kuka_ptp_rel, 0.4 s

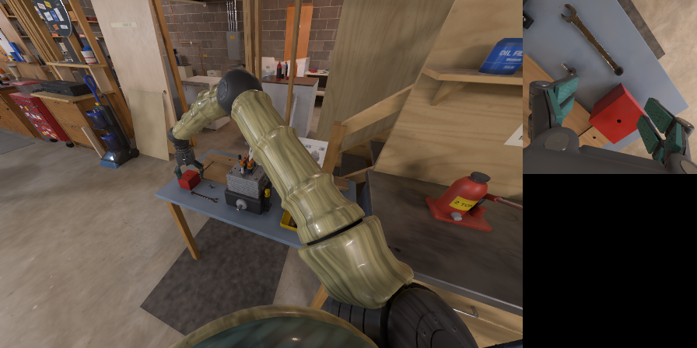R joints 116 5 22 65 -26 -57 43, 946 -117 101, -1 0 -100, 37 93 0, 100. Torso joints 601. Base. Head -32 38. Camera 123 -46 682, 67 -42 -62, -53 -85 0

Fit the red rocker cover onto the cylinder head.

PTP_REL {A1 -4.13, A2 -4.82, A3 -4.63, A4 -12.98, A5 7.87, A6 -6.12, A7 23.60}
